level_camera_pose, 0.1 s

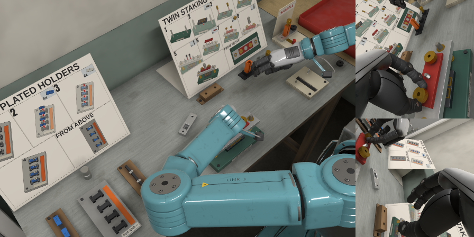R 251 835 794, -47 84 27, -87 -38 -31, 33, tips 15 23 124, 24 71 125, 6 71 125. L 125 894 605, -1 100 1, -8 1 -100, 2, tips 3 -34 124, 28 -58 125, 7 -44 69. Base. Camera 1006, -2 81 59, 100 2 0
R563709449453584527413462469033t500500500i500500500m500500500 L531724401499600501492501400002t500500500i500500500m500500500 B500500500

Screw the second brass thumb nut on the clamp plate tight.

Ri501500500m499501500 L531724401499600501492501400004t496502500i503497500
